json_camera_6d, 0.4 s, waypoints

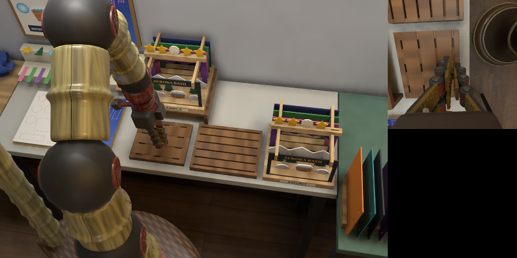R -101 37 1320, 16 59 79, -19 81 -56, 2. Base. Camera 1172, -6 -59 -81
{"arm": {"position": [-0.101, 0.037, 1.320], "rotation": [0.969, 0.055, -0.240, -0.185, 0.806, -0.562], "gripper": 0.002}, "base": [0.000, 0.000, 0.000]}

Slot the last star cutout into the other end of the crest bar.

{"arm": {"position": [0.025, -0.010, 1.247], "rotation": [0.975, 0.078, -0.207, -0.185, 0.801, -0.569], "gripper": 0.000}, "base": [0.000, 0.000, 0.000]}
